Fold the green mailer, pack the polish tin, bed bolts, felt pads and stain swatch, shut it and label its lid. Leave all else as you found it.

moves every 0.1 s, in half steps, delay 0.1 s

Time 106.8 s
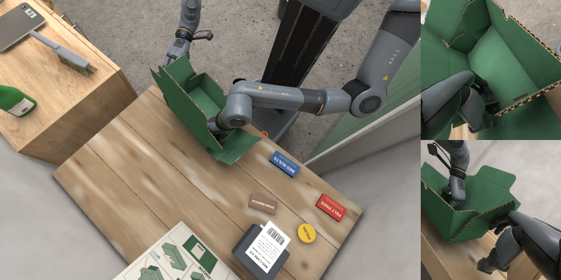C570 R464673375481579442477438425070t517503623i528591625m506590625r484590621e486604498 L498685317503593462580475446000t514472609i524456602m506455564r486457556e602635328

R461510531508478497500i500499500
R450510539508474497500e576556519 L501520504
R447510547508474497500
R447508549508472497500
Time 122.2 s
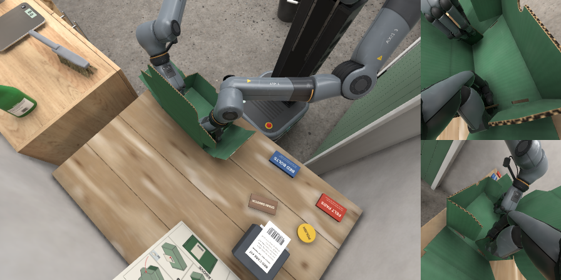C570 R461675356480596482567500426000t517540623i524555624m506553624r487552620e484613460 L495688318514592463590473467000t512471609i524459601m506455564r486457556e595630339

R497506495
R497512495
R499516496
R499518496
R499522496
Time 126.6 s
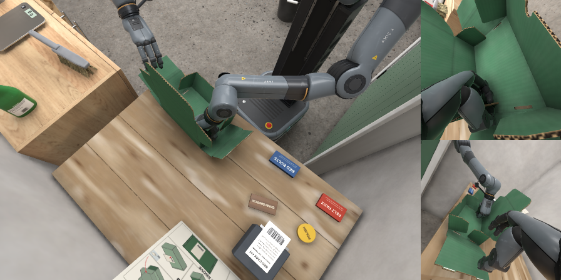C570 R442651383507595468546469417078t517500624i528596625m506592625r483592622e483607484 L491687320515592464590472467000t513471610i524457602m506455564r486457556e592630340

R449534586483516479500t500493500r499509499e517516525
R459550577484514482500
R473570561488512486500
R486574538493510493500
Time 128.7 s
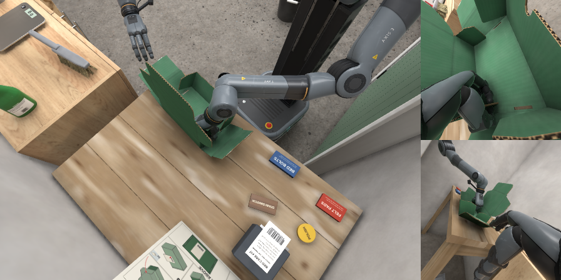C570 R433671405516586452526449418095t517491623i529602625m506603625r482603621e489616485 L491687320514592463590473467000t513471610i524458601m506455564r486457556e592630340

L502528500t507477488i499506499
L504530501
L504532501
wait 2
R508470485500504498500
R522436471500508498500e512484556
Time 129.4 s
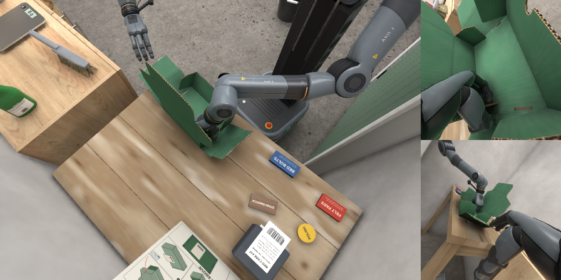C570 R433671405516586452526449418095t517491623i529602625m506603625r482603621e489615488 L491688320514592463591473467000t513471610i524458601m506455564r486457556e592630341

R532428460500510500500e510480556 L504532501500500498500
R537442451500508500500e506484539 L504532501
R540468435500506500500e504494515
R543492423500504498500e499504494
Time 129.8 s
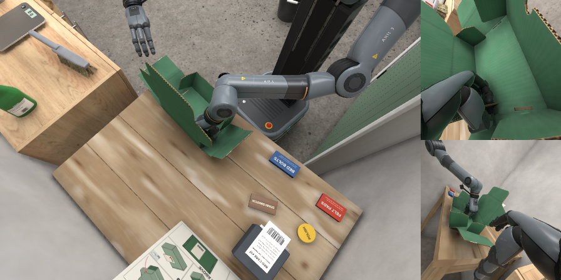C570 R441656396512586451521450416096t517491623i529602625m506603625r482603621e491612496 L491688320514592463591473467000t513471610i524458601m506455564r486457556e591630341

R542502417500504498500e495508481
R532504416e490508470
R502506415500502500500
R471508421
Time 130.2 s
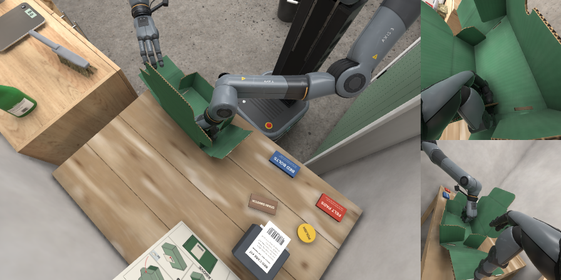C570 R449655381511587451518450415096t517491623i529602625m506603625r482603621e490613492 L491688320514592463591473467000t513471610i524458601m506455564r486457556e592630341

R459508436
R464508454
R479506475r500502500
R495504495r500503500
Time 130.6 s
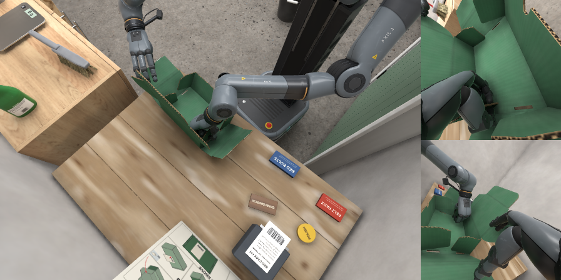C570 R443656368511586451518450416096t517491623i529602625m506603625r483601621e486615478 L490688320514592463591473467000t513471610i524458601m506455564r486457556e592630341

R514500530502502500500
R527498564r500504499
R514502585498500500500e523490582
R493508590496498497500r500501500
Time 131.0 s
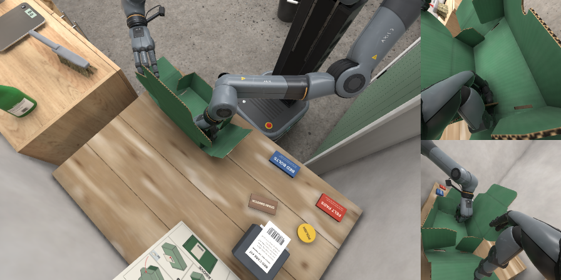C570 R447655377510587451518450415096t517491623i529602625m506603625r482604621e489614490 L490688320514592463591473468000t513471610i524458601m506455564r486457556e591630341

R468514584494496497500r500499500
R450520580492496497500
R443524577492496497500 L506534499
R443532575492496497500
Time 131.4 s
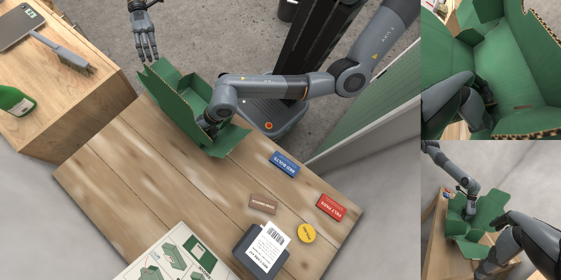C570 R442657393512584447519446418096t517491623i529602625m506603625r482604621e492614495 L490688320514592463591473468000t513471610i524458601m506455564r486457556e591630341

R455554558492494497500e492510473
R470576538492494497500e490516454
R483574520492496497500e491516450
R493558507496496497500
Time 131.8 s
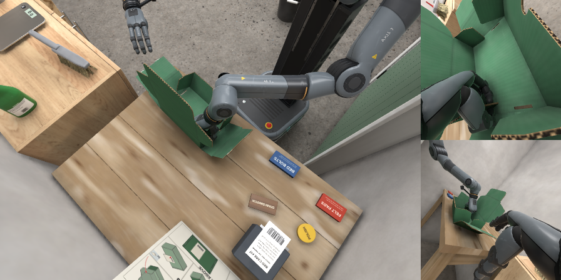C570 R433667407515580442521440422096t517490623i529602625m506603625r482603621e491617490 L490688320514592463591473468000t513471610i524458601m506455564r486457556e592630341

R496532501
R496512497
hold
hold
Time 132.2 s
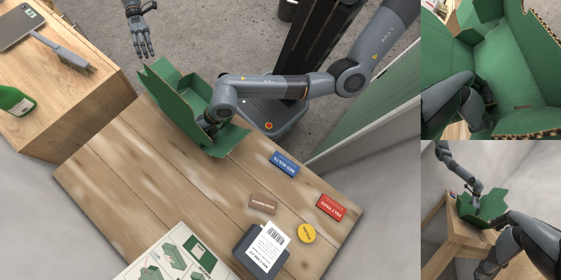C570 R433675408517579441522439424096t517490623i529602625m506603625r482603621e490618484 L490688320514592463591473468000t513471609i524458601m506455564r486457556e591630341

hold
hold
R495506495
R493508493
hold
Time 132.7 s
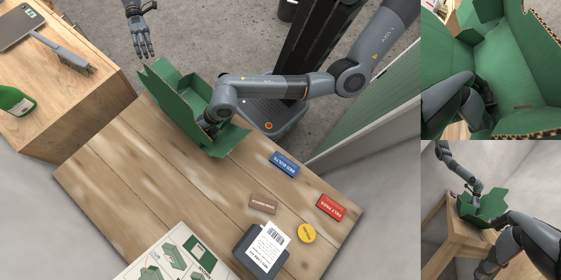C570 R433675408517579441522439424096t517490623i529602625m506603625r482603621e490618483 L490688320514592463591473468000t513471609i524458601m506455564r486457556e591630341

hold
hold
R497524479498498500500
R499540462496494499500
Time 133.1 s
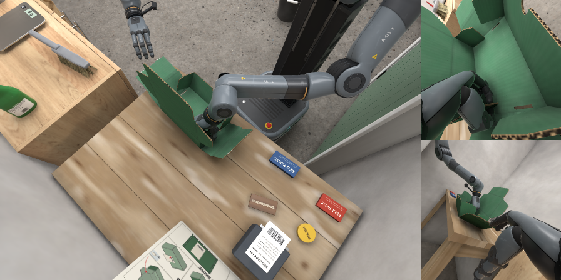C570 R433675408517579441522439424096t517490623i529602625m506603625r482603621e490618483 L490688320514592463591473468000t513471609i524458601m506455564r486457556e592630341

R506524456500494498500
R513494464506498501500
R516474476512502504500
R517462482518504505500
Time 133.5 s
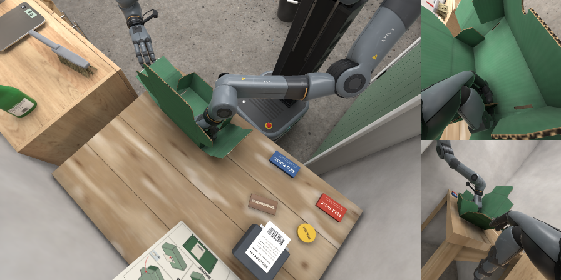C570 R435678400518580443524440424096t517490623i529602625m506603625r482603621e489619476 L490688320513592463591474467000t513471609i524458601m506455564r486457556e592630341

R519460482520504505500
R519458480520506505500
R521460479522508503500e497466552
R525462477522510503500e492458545
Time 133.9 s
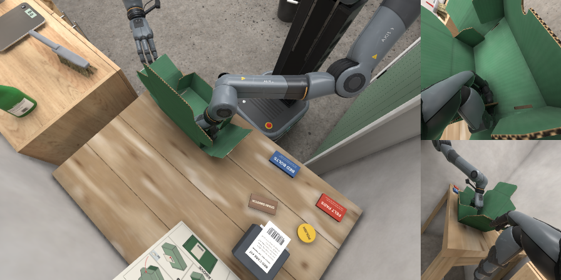C570 R440668397512588454523453415096t517490623i529602625m506603625r482603621e491617490 L490688320514592463591474467000t513471609i524458600m506455564r486457556e591630341

R527464478521510505500
R528466476521510505500i500501500
R530470474520514503500
R536474471518520501500
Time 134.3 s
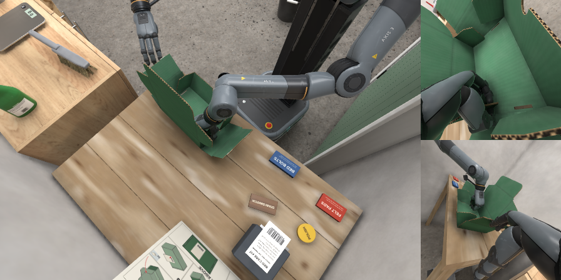C570 R447659393505595470515470406095t517490623i529602625m506603625r482603621e489605499 L490688320514592463591473467000t513471609i524458600m506455564r486457556e591630341

R538478471516520500500
R536480471514518502500
R521488481508512501500i500502499
Ri500503499
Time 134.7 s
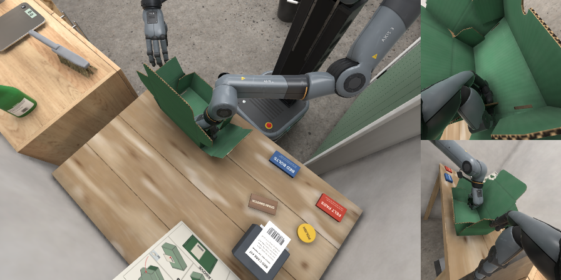C570 R455655389501598479504479402095t517490623i529601625m506603625r482603621e487599502 L490688320514592463591474467000t513471609i524458601m506455564r486457556e591630341

R497504495
R495506495500500498500
Ri500504499
R499504492502502500500
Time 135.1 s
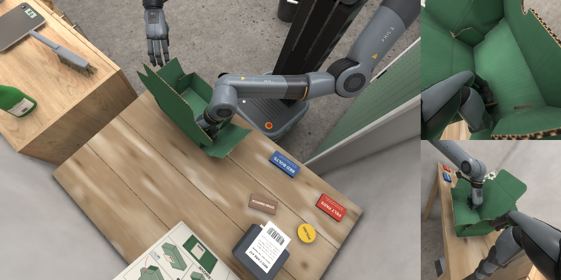C570 R455655389501598479503479402096t517490623i529602625m506603625r482603621e487599502 L490688320514592463591473467000t513471609i524458600m506455564r486457556e591630341

R517502482504514501500
R534502473504526499500
R545500466502530498500
R545502466500530500500
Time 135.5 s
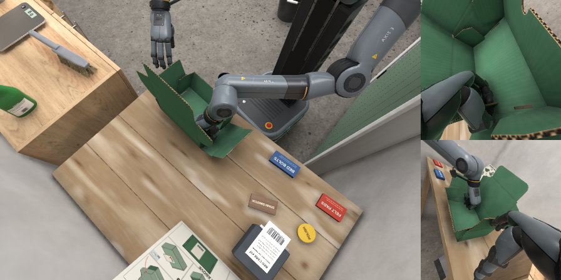C570 R460654385498598481490481402096t517490623i529604624m506603625r482603621e488600502 L490688320514592463591474467000t513471609i524458601m506455564r486457556e592630341

R541510467496530501500i500501500
R538516471492532503500i500501500
R536518473490532503500i500499500
R534520475489530505500
